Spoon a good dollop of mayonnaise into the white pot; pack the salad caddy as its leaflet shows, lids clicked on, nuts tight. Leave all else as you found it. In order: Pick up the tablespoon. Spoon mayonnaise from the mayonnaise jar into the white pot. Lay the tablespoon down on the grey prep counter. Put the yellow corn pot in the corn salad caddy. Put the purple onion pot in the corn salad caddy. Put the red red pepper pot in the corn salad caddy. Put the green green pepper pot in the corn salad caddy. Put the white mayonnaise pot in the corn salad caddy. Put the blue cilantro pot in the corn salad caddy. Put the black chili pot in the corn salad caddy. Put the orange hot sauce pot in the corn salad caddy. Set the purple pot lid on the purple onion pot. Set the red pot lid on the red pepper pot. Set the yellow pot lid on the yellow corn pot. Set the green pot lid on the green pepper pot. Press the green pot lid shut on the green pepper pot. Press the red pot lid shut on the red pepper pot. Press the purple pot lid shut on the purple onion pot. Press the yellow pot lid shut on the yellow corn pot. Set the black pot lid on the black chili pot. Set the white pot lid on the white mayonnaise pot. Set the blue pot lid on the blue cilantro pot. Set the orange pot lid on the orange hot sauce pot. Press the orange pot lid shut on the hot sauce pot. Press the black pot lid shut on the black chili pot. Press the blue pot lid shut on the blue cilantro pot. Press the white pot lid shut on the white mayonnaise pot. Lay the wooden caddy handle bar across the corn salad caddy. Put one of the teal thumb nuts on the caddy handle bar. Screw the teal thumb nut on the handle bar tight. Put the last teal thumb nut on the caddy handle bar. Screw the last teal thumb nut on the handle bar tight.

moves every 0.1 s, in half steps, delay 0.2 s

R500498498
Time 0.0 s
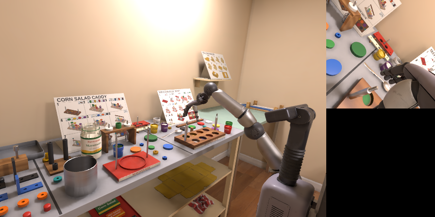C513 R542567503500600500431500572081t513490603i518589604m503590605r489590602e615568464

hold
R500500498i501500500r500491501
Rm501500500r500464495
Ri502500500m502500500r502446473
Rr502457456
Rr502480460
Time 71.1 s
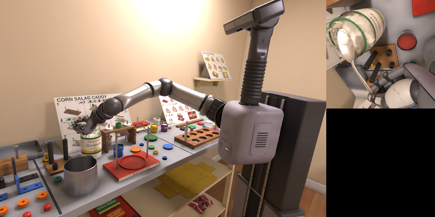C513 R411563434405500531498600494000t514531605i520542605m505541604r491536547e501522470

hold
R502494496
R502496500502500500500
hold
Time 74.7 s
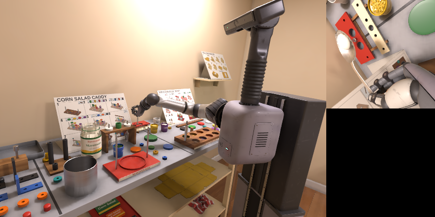C513 R459570543425499566503600505000t513531604i520542605m505541604r491536547e560564517

R556528626500514500500
R556536620500514500500
R550544610500512500500
R536552578500510500500
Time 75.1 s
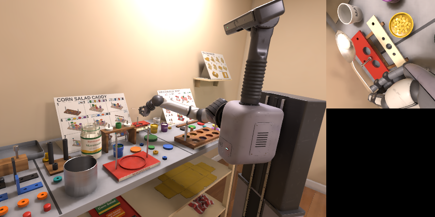C513 R468575563430499572503600504000t513531604i520542605m506541604r491536547e566568516

R520556544
R508542516
hold
hold
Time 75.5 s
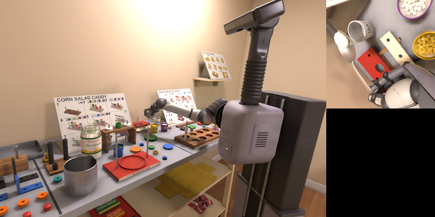C513 R472583574433499575503600504000t513531604i520542605m506541604r491536547e568570515

hold
hold
hold
hold
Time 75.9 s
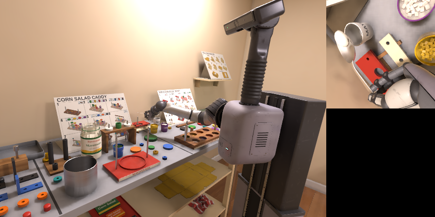C513 R473585574434499575503600504000t513531604i520542605m505541604r491536547e568571515

hold
R498496498
hold
hold
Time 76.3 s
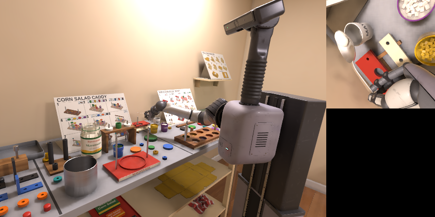C513 R473585574434499575503600504000t513531604i520542605m506541604r491536547e568570515

hold
hold
hold
hold
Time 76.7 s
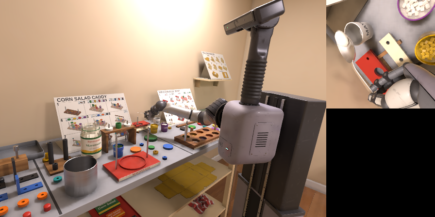C513 R472585574434499575503600504000t513531604i520542605m506541604r491536547e568570515

hold
R502494498496500506500
R504488502488500514500
R506480504480500524500
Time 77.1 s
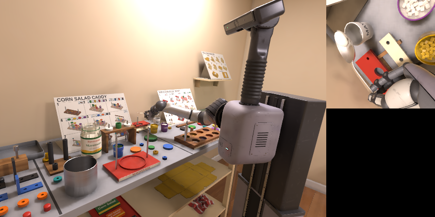C513 R472585574434499575503600504000t513531604i520542605m506541604r491536547e568570515

R508474506474500530500
R508470508470500534500
R510470510468498536500
R510470510468498536500
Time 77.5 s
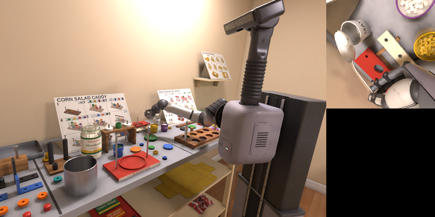C513 R473581575434499575488599491000t513531604i520542605m506541604r491536547e569573514

R510470510468498536500
R512470510466500536500
R516470512466500536500
R520472518466500536500
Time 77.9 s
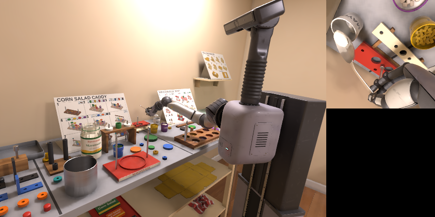C513 R475577577433499575471592475000t513531604i520542605m506542604r491536547e570575512

R524474520468500536500
R526476524468500536500
R526476524466500536500
R526476524466500536500e498504498
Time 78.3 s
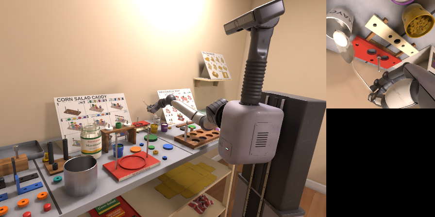C513 R478573580434500575453578459000t513531604i520542605m506542604r491536547e570578511

R526476524466500536500e504496502
R528478524466500536500e504496502
R530480526466500536500e502496502
R530484526466500536500e500496502
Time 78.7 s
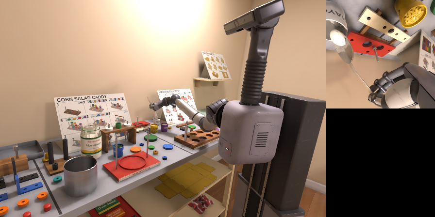C513 R483569585434501575438555444000t513531604i520542605m506542605r491536547e570578511

R532488528468500534500e494498502
R532492530468500534500e490500500
R534494530468500536500e490498502
R534494530466500536500e492494504
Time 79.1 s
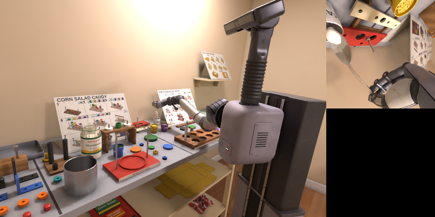C513 R488568589433502574430534437000t513531604i520542604m506542605r491536547e569578511

R532494528468500534500e490490506
R528494524472500528500e490490506
R520496518478500522500e492490506
R512496510
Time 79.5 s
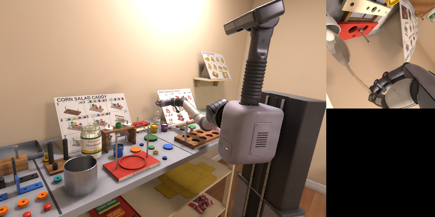C513 R493567594433502574426508433000t512531604i520541604m506543605r491536547e568577512

R506496504494500508500t502511496
hold
hold
hold
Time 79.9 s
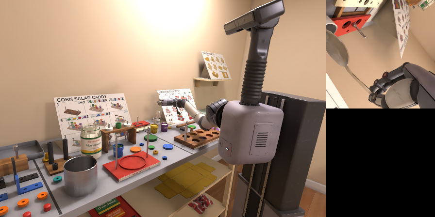C513 R495567596432502574426496433000t512531604i520541604m506543605r491536547e568576512

R498498496500500498500
R494496490506500494500
R486490484512500486500e516492502
R478486476520500480500
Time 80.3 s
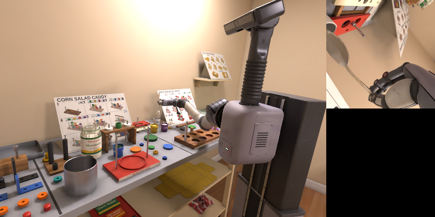C513 R495567596433502574426496433000t512531604i520541604m506543605r491536547e568576512

R472480470526500474500
R468478464530500470500i498495497m499495497
R466478464532500468500
R466478464532500468500
